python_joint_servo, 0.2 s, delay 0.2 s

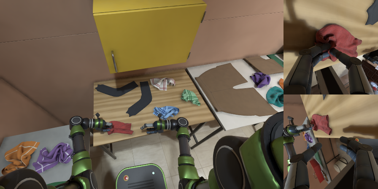R joints 16 -14 94 89 -96 80, 383 -81 867, 13 76 -64, -11 -63 -77, 46, tips 0 -32 146, 12 31 147, -12 31 147. L joints 18 1 84 66 -100 79, 453 172 811, 3 -46 -89, 7 -89 46, 0, tips 0 6 142, 12 -9 144, -12 -8 144. Torso joints 682. Base. Head -9 54. Camera 104 -11 1678, 57 -9 -81, -15 -99 0
right.servo_j([0.273, -0.247, 1.647, 1.558, -1.672, 1.402])
right.gripper.move(0.046)
right.move_thumb(0.000, -0.032, 0.146)
right.move_index(0.012, 0.031, 0.147)
right.move_middle(-0.012, 0.031, 0.147)
left.servo_j([0.310, 0.010, 1.459, 1.145, -1.749, 1.386])
left.gripper.move(0.000)
left.move_thumb(0.000, 0.006, 0.142)
left.move_index(0.012, -0.009, 0.144)
left.move_middle(-0.012, -0.008, 0.144)
torso.move(0.682)
base.move(0.000, 0.000, 0.000)
head.move(-0.152, 0.951)

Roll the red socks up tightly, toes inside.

right.move_index(0.012, 0.032, 0.147)
left.servo_j([0.133, -0.032, 1.633, 0.834, -1.638, 1.555])
left.move_thumb(0.000, -0.002, 0.138)
left.move_index(0.012, -0.002, 0.142)
left.move_middle(-0.012, -0.002, 0.142)
head.move(-0.152, 0.949)
